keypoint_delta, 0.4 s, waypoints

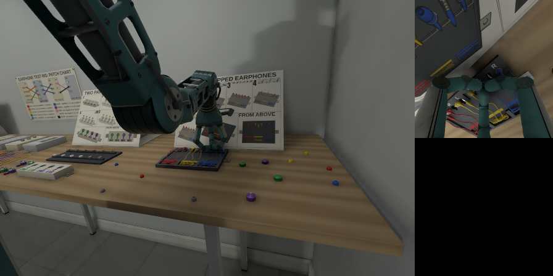R -6 237 624, 0 100 1, -4 1 -100, 8, tips 0 -13 136, 10 6 135, -11 6 137. Base. Camera 255, -3 30 95, 100 10 0

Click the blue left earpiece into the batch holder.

R500493500500500504499500495t500500500i501500500m500500500
